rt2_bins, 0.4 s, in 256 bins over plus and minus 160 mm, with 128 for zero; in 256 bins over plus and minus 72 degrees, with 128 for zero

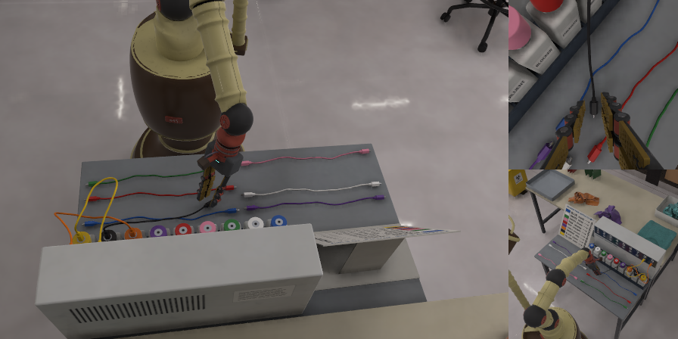R 570 187 772, 27 -20 -94, -59 -81 0, 27. Base. Camera 1243 291 1904, -57 1 -82, -10 99 8

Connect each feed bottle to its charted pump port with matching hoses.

0 133 123 111 130 131 126 255 128 128 128
